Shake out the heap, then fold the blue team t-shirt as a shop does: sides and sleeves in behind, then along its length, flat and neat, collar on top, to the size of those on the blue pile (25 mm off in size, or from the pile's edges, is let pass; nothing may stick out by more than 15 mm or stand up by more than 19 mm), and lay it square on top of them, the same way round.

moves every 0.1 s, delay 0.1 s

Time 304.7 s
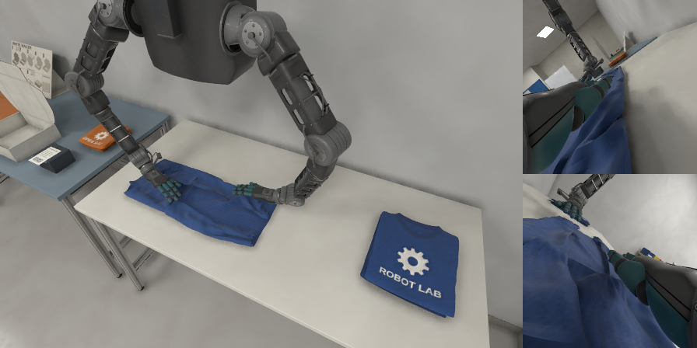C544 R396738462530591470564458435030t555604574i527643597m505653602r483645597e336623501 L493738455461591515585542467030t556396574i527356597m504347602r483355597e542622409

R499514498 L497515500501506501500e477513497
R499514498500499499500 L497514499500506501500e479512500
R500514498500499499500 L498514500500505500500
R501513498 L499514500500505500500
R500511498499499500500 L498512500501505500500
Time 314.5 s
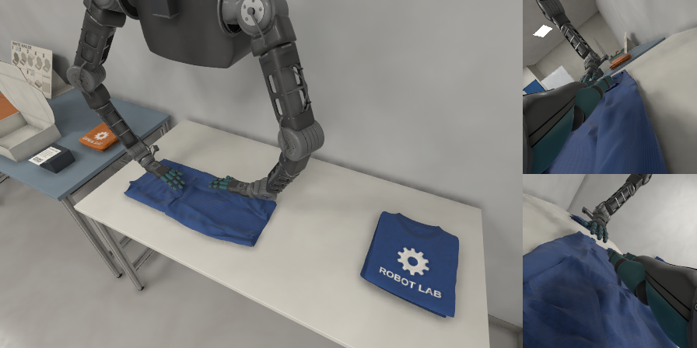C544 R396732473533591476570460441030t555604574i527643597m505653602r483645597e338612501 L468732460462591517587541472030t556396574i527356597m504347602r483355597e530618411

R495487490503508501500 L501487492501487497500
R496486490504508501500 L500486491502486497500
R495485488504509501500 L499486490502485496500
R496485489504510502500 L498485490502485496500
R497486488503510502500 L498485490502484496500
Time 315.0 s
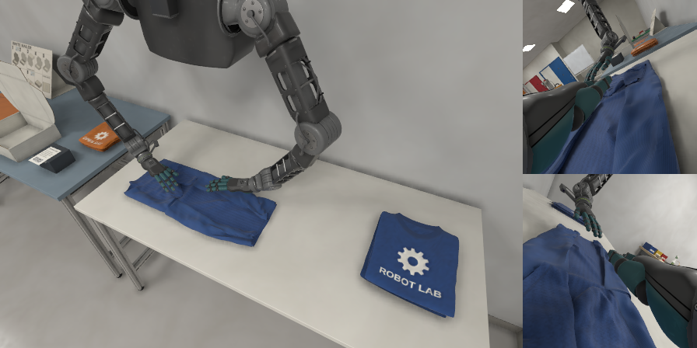C544 R394725468527594477561465429030t555604574i527643597m505653602r483645597e332606506 L468725455465593510594535497030t556396574i527356597m504347602r483355597e541613414

R497486487503510501500 L497485489502483496500
R496486486504510501500 L495485489502483496500
R496486486504510502500 L494485489501483496500
R496487484504511502500 L493486488501483496500
R497488484504511502500 L492487488502482496500
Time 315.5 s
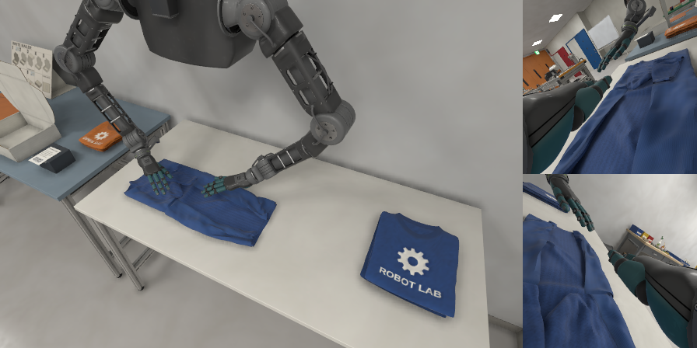C544 R392717461519596480547473416030t555604574i527643597m505653602r483645597e329602514 L466717449470595503592528527030t555396574i527356597m504347602r483355597e550609420

R497488483504511502500 L491488487502482496500
R497489483504511502500 L490489487502482496500
R497491483504511502500 L489491486502482495500
R497492482504511502500 L488492486502482495500
R497493482504511502500 L487492486502483496500
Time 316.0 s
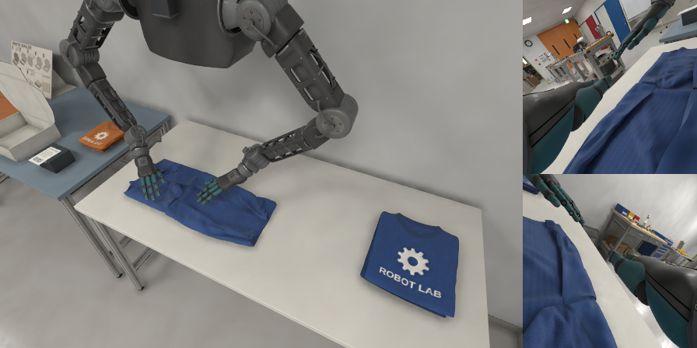C544 R390712452512598484530481407030t555604574i527643597m505653602r483645597e331602519 L461712442478598499580519557030t555396574i527356597m504347602r483355597e552610426

R498494481504511502500 L487493485502483496500
R498495481504510502500 L486495484502483495500
R498496482504510501500 L485496484502483495500
R498497483504510501500 L485496484502484496500
R499498483504510502500 L486497484502484496500
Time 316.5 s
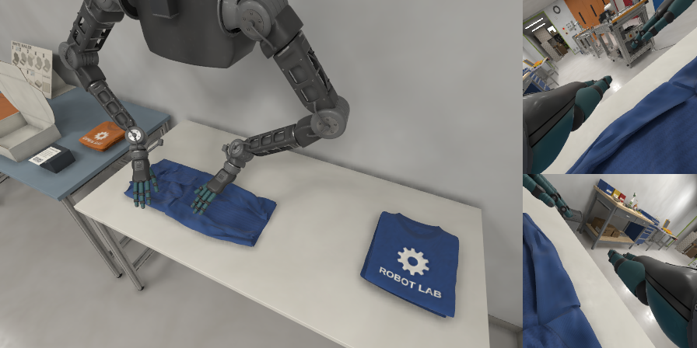C544 R389709443507599489513488402030t555604574i527643597m505653602r483645597e331603515 L455709435486599497562511578030t555396574i527356597m504347602r483355597e548613429

R499498482504509502500 L486498483502485496500
R499498483504508502500 L486499483501486496500
R498498484503508501500 L486499484501486497500
R499499485503508501500 L487499484502487497500
R498500485503508502500 L487499485502488497500
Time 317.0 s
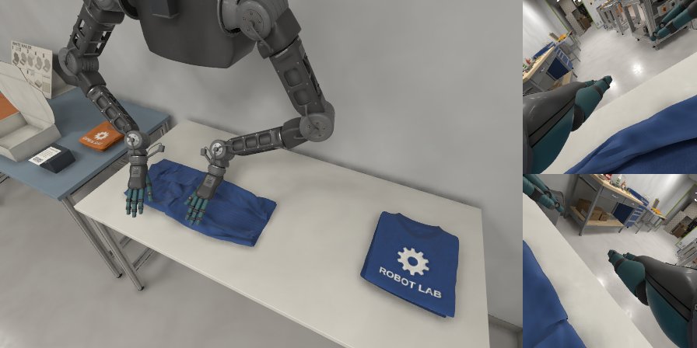C544 R388708434503600495497495400030t555604574i527643597m505653602r483645597e333606509 L447708426494600498538504592030t555396574i527356597m504347602r483355597e540619434

R498499484502507502500 L488499484501488497500
R499499486502506501500 L489500485501489497500
R499500488502506501500 L489500487501491497500
R500500492502504501500 L493500491500494498500
R500500497
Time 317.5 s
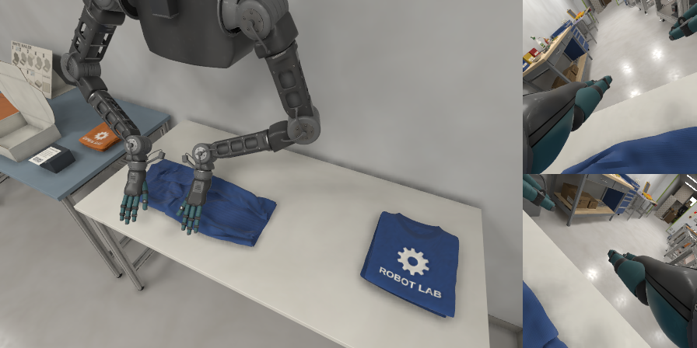C544 R387708426500600499483499401030t555604574i527643597m505653602r483645597e336610503 L441708417500600500518500598030t555396574i527356597m504347602r483355597e530625437

R500500500500500500500 L500500501500500500500
L500500501
hold
Lt509506504i499504505m500502502
Lt522528517i497515515m500511510r501505505
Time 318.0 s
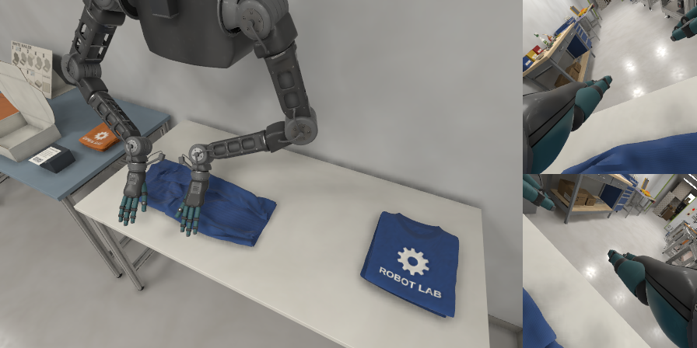C544 R387708426500600500483500401030t555604574i527643597m505653602r483645597e336610503 L441708417500600500517500599030t555396574i527356597m504347602r483355597e530625437

Lt517557535i495527522m500528518r502515513
Lt486581544i496528519m500534518r504525520
Lt441588531i497520511m500530511r503525516
Lt448560514i499512506m500519505
Lt465531500m500510502r501513505
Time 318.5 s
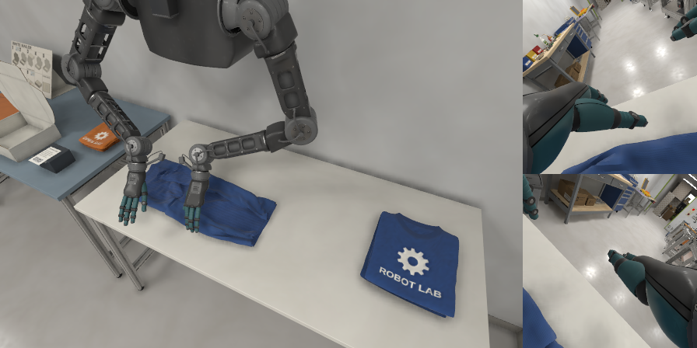C544 R387708426500600500483500401030t555604574i527643597m505653602r483645597e336610503 L441708417500600500517500599090t538494626i521390622m504387624r486383618e530625437

Lt489511497r501508503
Lt494504499
hold
Rt509494504i499496505m500498502r500500501
Rt523471519i498490511m499489510r501495506 Lt499501500
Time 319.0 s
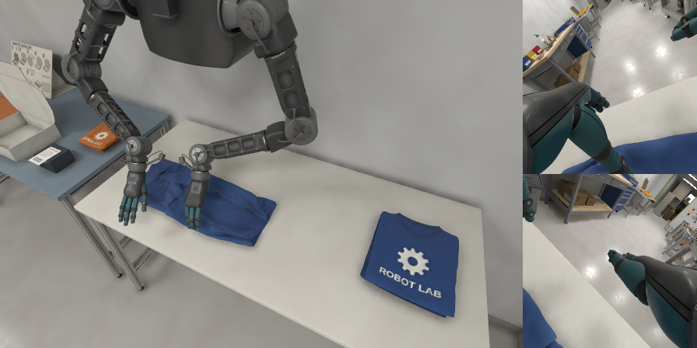C544 R387708426500600500483500401030t555604574i527643597m505653602r483645597e336610503 L441708417500600500517500599096t516512623i521394624m504393626r487393622e530625437

Rt516441537i496475521m499473519r502485514
Rt483417545i496473520m500462519r503478517
Rt445415532i497475515m500471512r503474516
Rt445442512m500483504r503480510
Rt469469499i499493503m500491501r502485506
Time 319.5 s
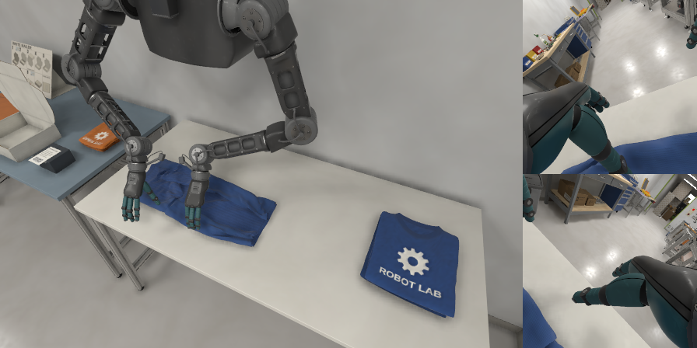C544 R387708426500600500483500401090t539507626i522610623m504613625r486618618e336610503 L441708417500600500517500599096t515513623i521394624m504393626r487393622e530625437

Rt489488497m500495500
Rt494496498
Rt495499499 Le500499495
Rt497500500 Le498499482
Le495498468
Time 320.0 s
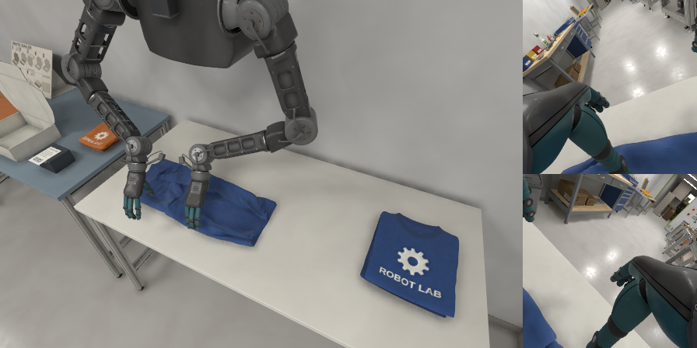C544 R387708426500600500483500401096t515488623i521606624m504606625r488607622e336610503 L441708417500600500517500599096t515513623i521394624m504393626r487393622e529624434

L499500499e492496462
L499500501e489494462
Le487493463
L500500500501500500500e485493464
L500500500e483492465
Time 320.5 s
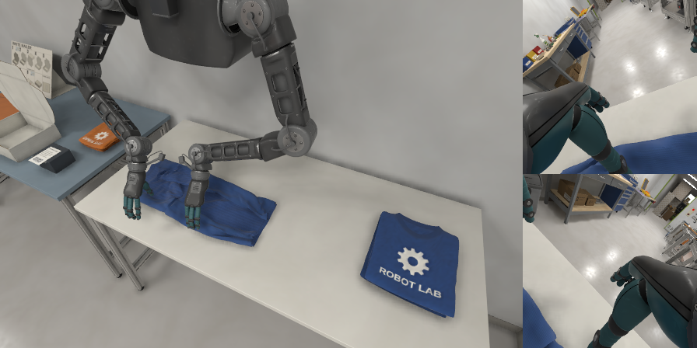C544 R387708426500600500483500401096t515488623i521606624m504606625r488607622e336610503 L441708417500600499517501599096t515513623i521394624m504393626r487393622e523622414

L500500501e481491467
Le478490469
L499500501e476489471
Le474488473
L500500501e472487474
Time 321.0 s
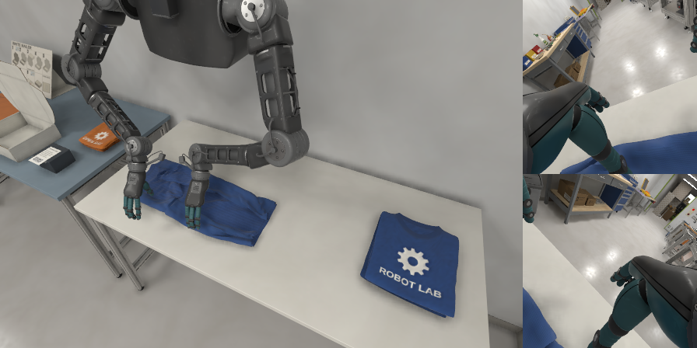C544 R387708426500600500483500401096t515488623i521606624m504606625r488607622e336610503 L441708417500600500517500599096t515513623i521394624m504393626r487393622e512616398

Le469486476
L500500501e467485478
Le466484481
L500500501e464483484
Le467484487
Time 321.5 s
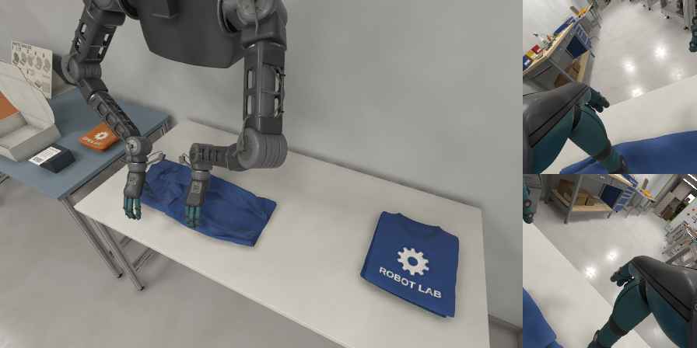C544 R387708426500600500483500401096t515488623i521606624m504606625r488607622e336610503 L441708417499600500516500599096t515513623i521394624m504393626r487393622e494608387

hold
hold
hold
hold
hold
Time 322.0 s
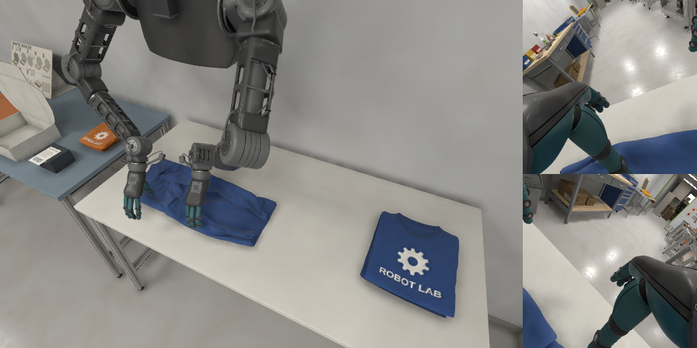C544 R387708426500600500483500401096t515488623i521606624m504606625r488607622e336610503 L441708417500600500516500599096t515513623i521394624m504393626r487393622e490606385

B500500503
B500500510
B500500519
B500500528
B500500536
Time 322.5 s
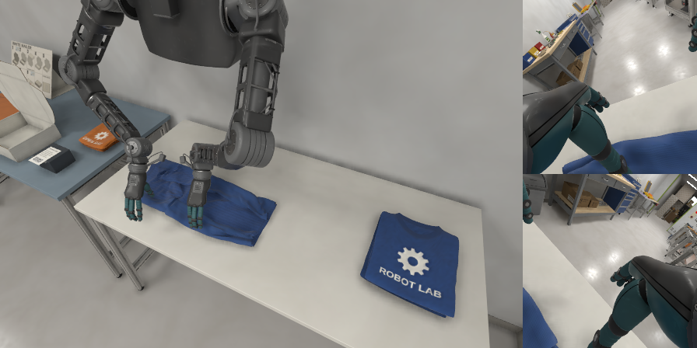C544 R389708424500600500487500401096t515488623i521606624m504606625r488607622e335610500 L443708417500600500513500599096t515513623i521394624m504393626r487393622e493606386

B500500544
B500500551
B500500557
B500500563
B500500569
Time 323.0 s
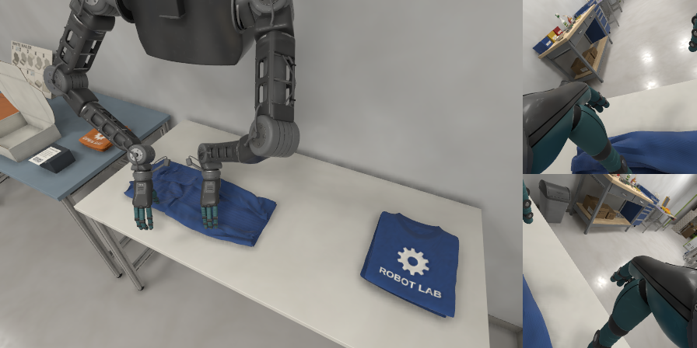C544 R402708413500600500508500400096t515488623i521606624m504606625r488607622e333610475 L456708417500600500492500600096t515513623i521394624m504393626r487393622e512606398

B500500574
B500500578
B500500581
B500500583
B500500584
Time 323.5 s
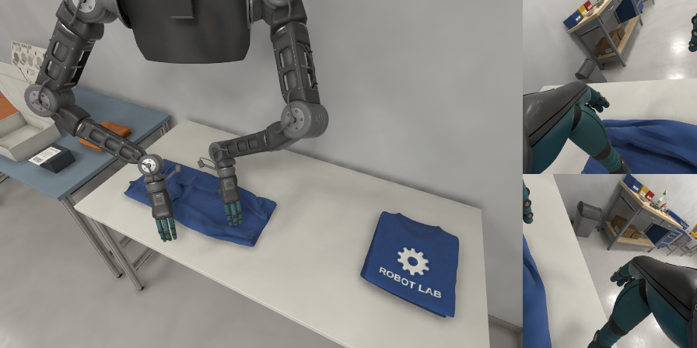C544 R423708402500600500536500407096t515488623i521606624m504606625r488607622e340610442 L474708421500600500464500593096t515513623i521394624m504393626r487393622e532606419

B500500584
B500500584
B500500583
B500500581
B500500578
